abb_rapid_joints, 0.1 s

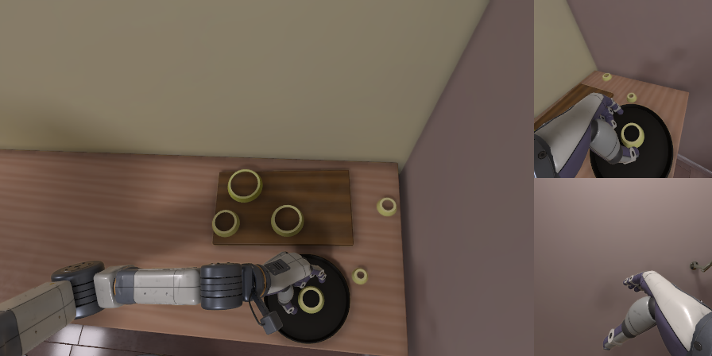R joints 33 11 -14 142 21 -79 97, 500 -62 483, 45 89 -8, 89 -44 8, 96, tips 15 -12 123, 21 106 124, 4 106 125, -13 107 122, -28 104 102. L joints -10 26 24 112 15 -69 57, 470 491 65, 35 -21 -91, -51 -86 0, 46, tips 15 -5 124, 15 -89 126, 6 -43 74, -10 -40 66, -21 -39 59. Torso joints 762. Camera 499 398 858, -20 37 -91, 96 26 -11
T_ROB_R: MoveAbsJ [33.4,10.9,-13.6,141.8,20.6,-78.9,96.6], vmax, fine, tool0;
T_ROB_R: g_MoveTo 96.0;
T_ROB_R: Set_thumb [14.9,-12.0,123.1];
T_ROB_R: Set_index [21.1,105.6,124.2];
T_ROB_R: Set_middle [3.9,106.3,125.3];
T_ROB_R: Set_ring [-12.5,106.7,121.6];
T_ROB_R: Set_little [-28.1,104.4,102.2];
T_ROB_L: MoveAbsJ [-9.6,25.8,23.8,111.6,14.9,-69.3,56.7], vmax, fine, tool0;
T_ROB_L: g_MoveTo 46.4;
T_ROB_L: Set_thumb [15.4,-5.0,124.1];
T_ROB_L: Set_index [15.0,-89.3,125.5];
T_ROB_L: Set_middle [6.2,-43.4,74.3];
T_ROB_L: Set_ring [-9.7,-40.1,65.7];
T_ROB_L: Set_little [-21.5,-39.2,59.2];
Set_torso [762.5];

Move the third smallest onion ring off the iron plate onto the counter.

T_ROB_R: MoveAbsJ [33.4,10.9,-13.6,141.8,20.6,-78.8,96.6], vmax, fine, tool0;
T_ROB_L: MoveAbsJ [-9.3,25.1,23.0,110.0,14.0,-67.7,56.7], vmax, fine, tool0;
T_ROB_L: g_MoveTo 41.7;
T_ROB_L: Set_thumb [15.4,-10.0,124.1];
T_ROB_L: Set_index [15.0,-85.3,125.5];
T_ROB_L: Set_middle [6.4,-43.5,73.6];
T_ROB_L: Set_ring [-9.7,-40.1,65.8];
T_ROB_L: Set_little [-21.3,-39.2,59.2];
